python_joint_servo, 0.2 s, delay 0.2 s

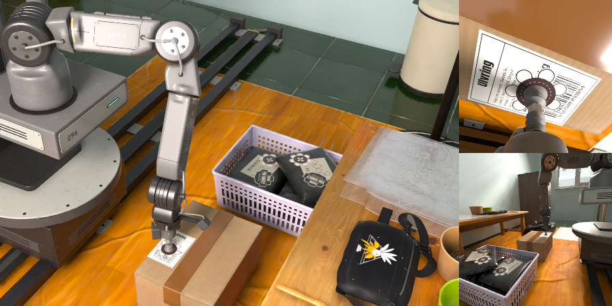R joints -27 84 -30 104 -77 -31 -117, 428 -30 154, 0 0 -100, 57 -82 0, 40. Torso joints 63. Camera 961 -859 1253, -32 71 -62, 90 44 4
arm.servo_j([-0.471, 1.469, -0.532, 1.822, -1.338, -0.546, -2.033])
arm.gripper.move(0.040)
torso.move(0.063)

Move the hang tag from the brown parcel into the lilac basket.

arm.servo_j([-0.468, 1.478, -0.529, 1.814, -1.339, -0.546, -2.032])
